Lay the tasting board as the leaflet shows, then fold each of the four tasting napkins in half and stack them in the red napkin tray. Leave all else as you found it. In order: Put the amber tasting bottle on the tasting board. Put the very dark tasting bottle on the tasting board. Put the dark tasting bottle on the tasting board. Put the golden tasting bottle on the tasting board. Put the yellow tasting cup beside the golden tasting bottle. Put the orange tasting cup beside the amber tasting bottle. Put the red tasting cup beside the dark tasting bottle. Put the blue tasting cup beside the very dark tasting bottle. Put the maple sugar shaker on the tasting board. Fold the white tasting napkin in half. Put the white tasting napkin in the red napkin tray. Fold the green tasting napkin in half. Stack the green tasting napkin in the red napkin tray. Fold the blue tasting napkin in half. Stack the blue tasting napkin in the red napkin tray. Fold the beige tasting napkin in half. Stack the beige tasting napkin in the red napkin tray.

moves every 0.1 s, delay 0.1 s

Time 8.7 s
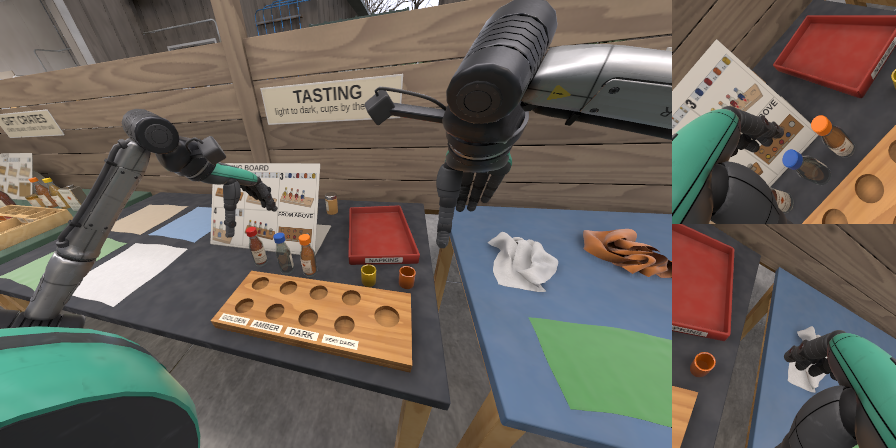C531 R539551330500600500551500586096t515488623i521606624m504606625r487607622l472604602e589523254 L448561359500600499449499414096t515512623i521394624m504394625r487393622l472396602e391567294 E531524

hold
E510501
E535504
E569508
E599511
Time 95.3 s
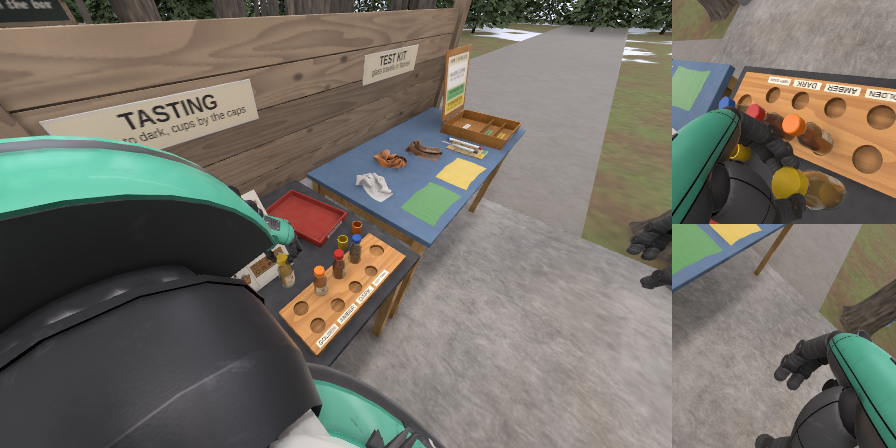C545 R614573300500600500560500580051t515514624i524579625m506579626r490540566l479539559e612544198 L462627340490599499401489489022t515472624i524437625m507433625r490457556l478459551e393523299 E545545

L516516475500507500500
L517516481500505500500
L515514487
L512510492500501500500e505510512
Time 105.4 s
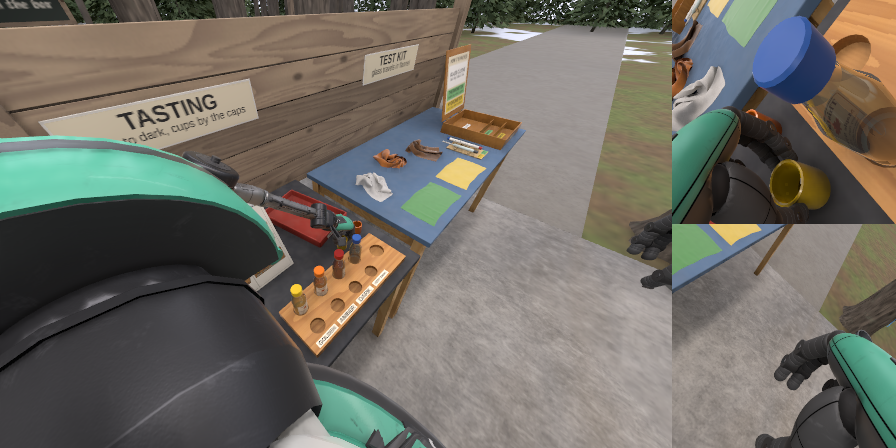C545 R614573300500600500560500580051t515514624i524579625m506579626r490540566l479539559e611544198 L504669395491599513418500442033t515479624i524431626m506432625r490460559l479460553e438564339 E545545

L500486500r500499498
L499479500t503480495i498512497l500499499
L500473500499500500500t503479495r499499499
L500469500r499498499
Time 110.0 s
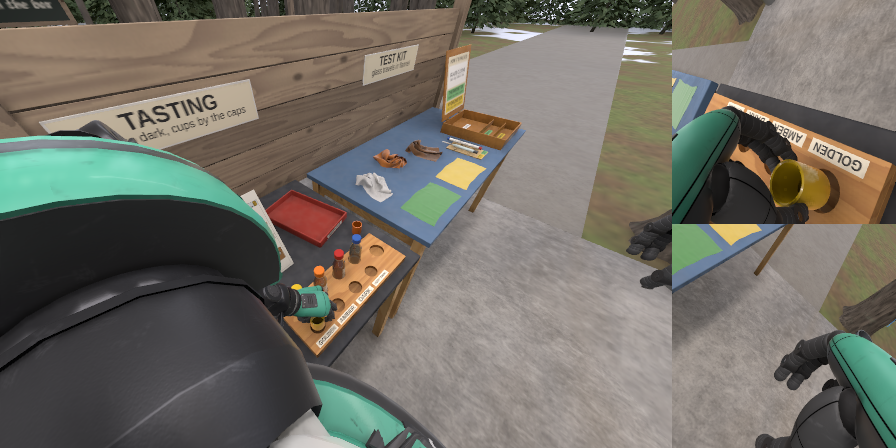C545 R614573300500600500560500580051t515514624i524579625m506579626r490540566l479539559e612544198 L485659316497599515403500478032t515479624i524431626m506432625r490457556l478458551e412547328 E545545

hold
L499501499
L499503499
L499505499
L499505500
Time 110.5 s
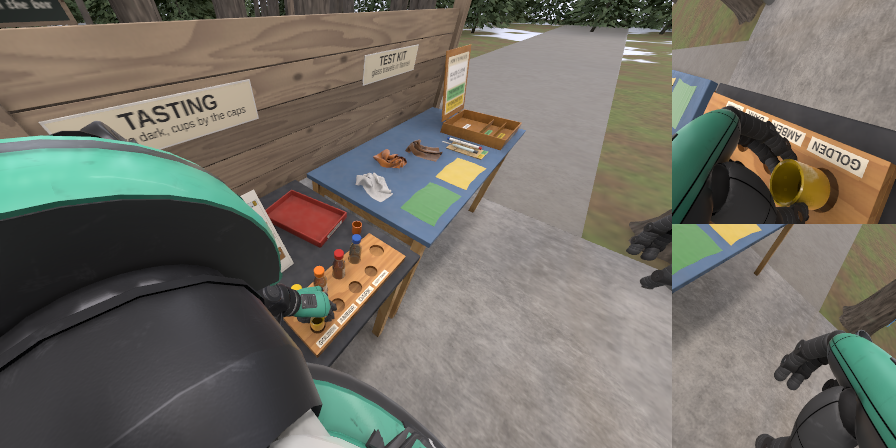C545 R614573300500600500560500580051t515514624i524579625m506579626r490540566l479539559e611544198 L485659316497599515403500478032t515479624i524431626m506432625r490457556l478458551e412547328 E545545

L499506500
L500506500
L500506499
L500506500
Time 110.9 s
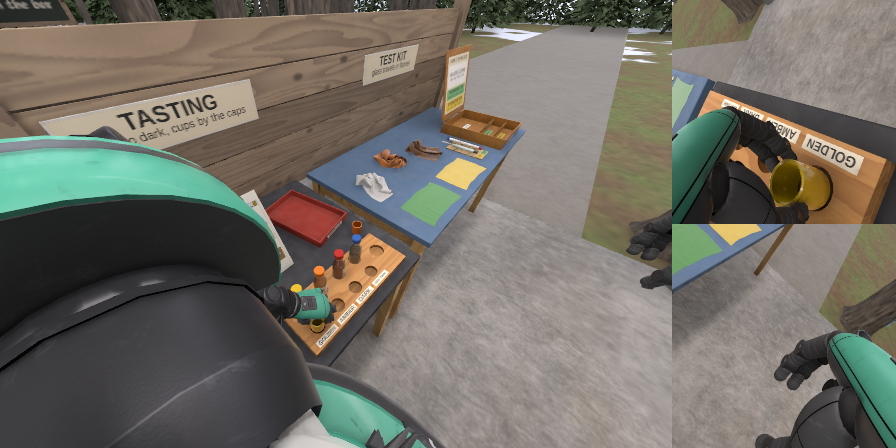C545 R614573300500600500560500580051t515514624i524579625m506579626r490540566l479539559e612544198 L484662316497599515403500478032t515479624i524431626m506432625r490457556l478458551e413549329 E545545

L500505500
L500504500
hold
hold
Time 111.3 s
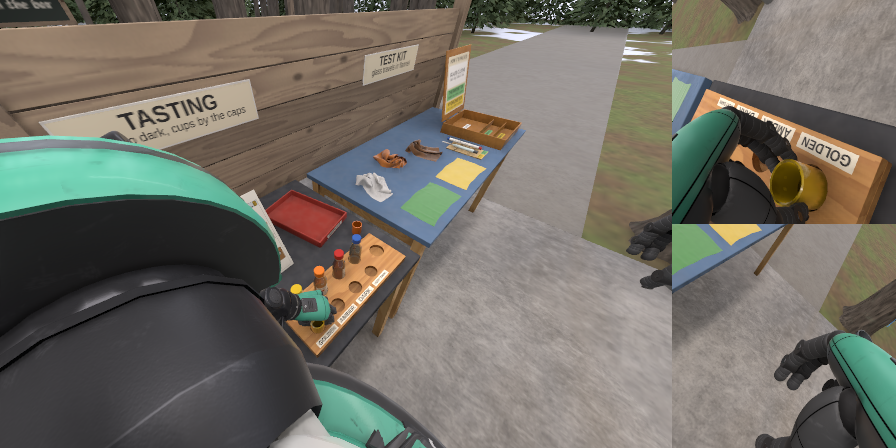C545 R614573300500600500560500580051t515514624i524579625m506579626r490540566l479539559e611544198 L484664316497599515403500478032t515479624i524431626m506432625r490457556l478458551e414551329 E545545

hold
Lt501489498i499507498m500504499
Lt501500500i500501500m500501500
Lt500501500i500499500m500499500
Lt500501500i500498500m500498500
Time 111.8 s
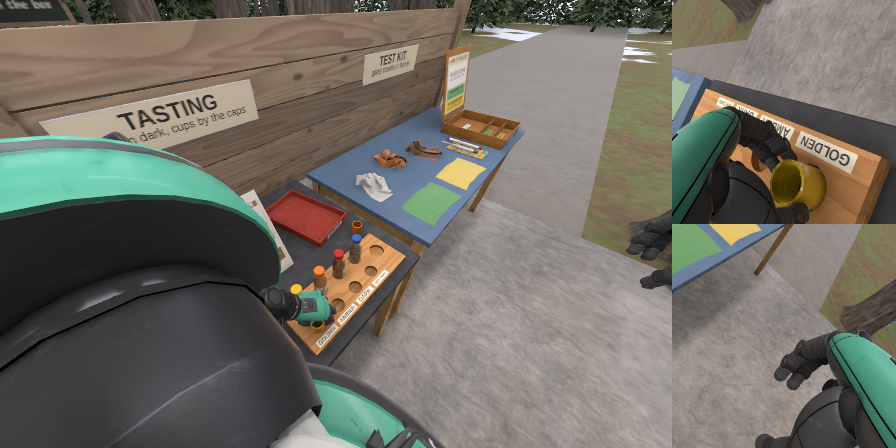C545 R614573300500600500560500580051t515514624i524579625m506579626r490540566l479539559e612544198 L484665316497599515403500478034t515480624i524430626m506432625r490457556l478458551e414551329 E545545

Lt500501500i500498500m500497500
Lt500502500i500497500m500497500
Lt500507500i500491500m500491500r500501504l501502502
Lt500508500i500490500m500489500l501502503
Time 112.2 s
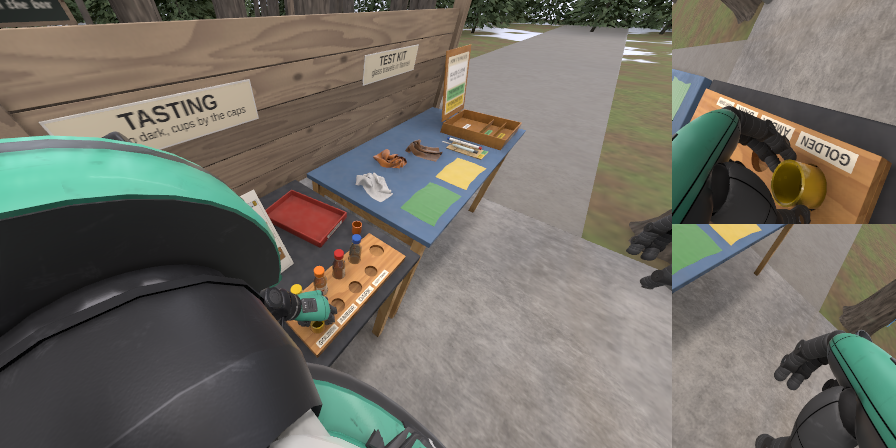C545 R614573300500600500560500580051t515514624i524579625m506579626r490540566l479539559e612544198 L484665316497599515403500478039t515482624i524427626m506429625r490457556l478458551e414551329 E545545

Lt500505500r500502507l501502506
Li500497499
Lm501499500r500499503
Lr500500502l500500502
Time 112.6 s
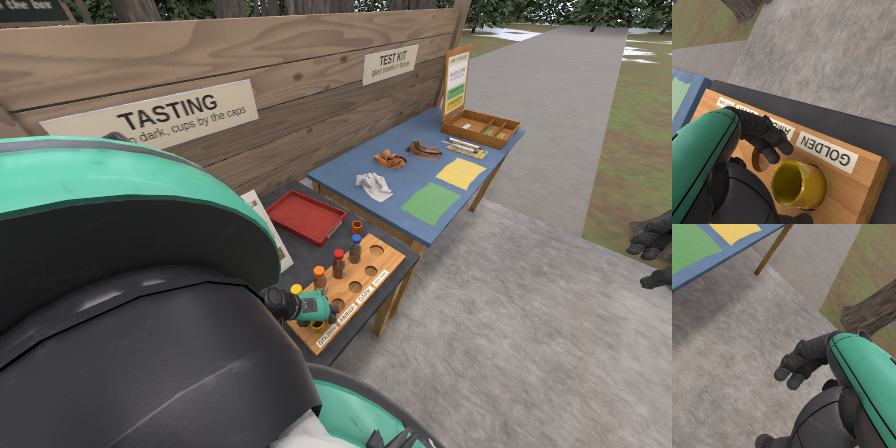C545 R614573300500600500560500580051t515514624i524579625m506579626r490540566l479539559e611544198 L484665316497599515403500478056t515489624i524418626m506418625r490459563l479461557e414551329 E545545

Lr500500502l500500502
hold
Lr500501501
Lr500501501
hold
L500497500
L500491500
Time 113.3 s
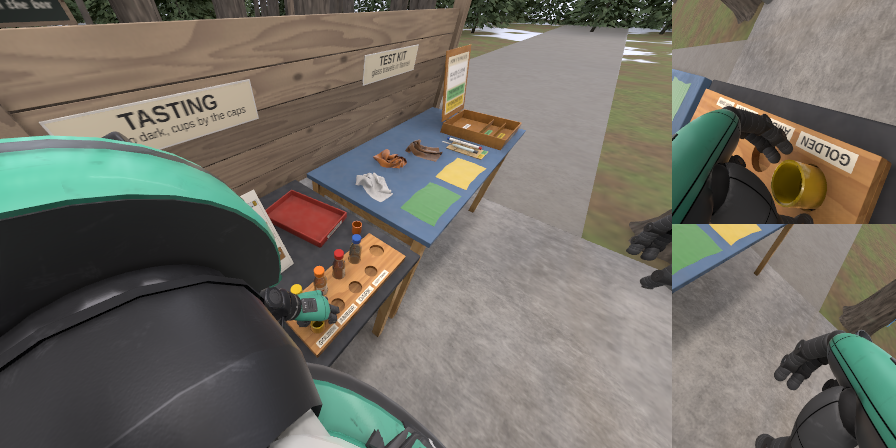C545 R614573300500600500560500580051t515514624i524579625m506579626r490540566l479539559e611544198 L484665316497599515403500478056t515489624i524418625m507418625r490460566l479461559e414551329 E545545

L500485500
L500481499
L502482501
L505486504500499500500
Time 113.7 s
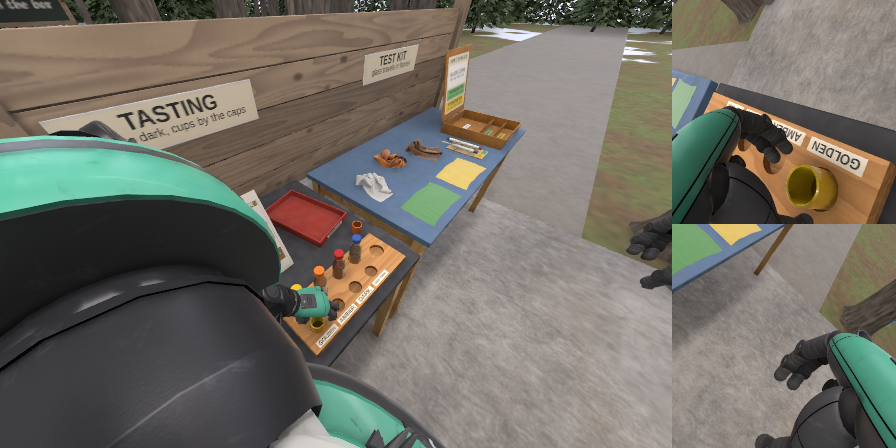C545 R614573300500600500560500580051t515514624i524579625m506579626r490540566l479539559e612544198 L484658316496599515403500477056t515489624i524418625m507418625r490460566l479461559e412547328 E545545

L511490509501498500500
L521491517501497500500
L530492525501495500500
L536493530501494501500
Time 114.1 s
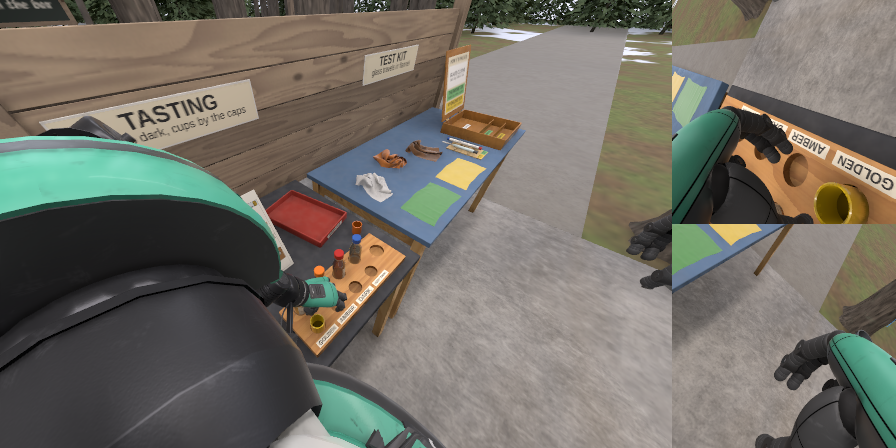C545 R614573300500600500560500580051t515514624i524579625m506579626r490540566l479539559e612544198 L491654321496599516403500474056t515489624i524418625m507418625r490460566l479461559e412546328 E545545

L540494533501493501500e520515514
L541495535502493500500e525516515
L539496535502493500500e527514515
L535498533501492500500
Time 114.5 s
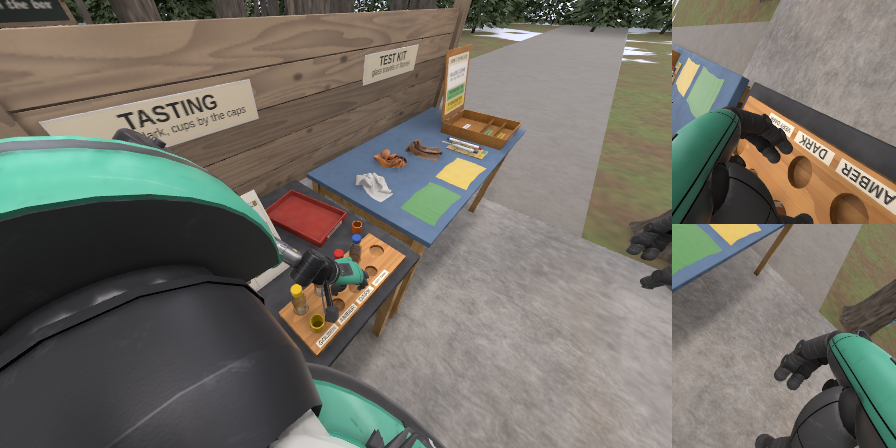C545 R614573300500600500560500580051t515514624i524579625m506579626r490540566l479539559e611544198 L508652336493598517407500464056t515489624i524418625m507418625r490460566l479461559e420552333 E545545

L532498533501492500500
L531499533502491500500
L531499533502489501500
L532498534502488501500
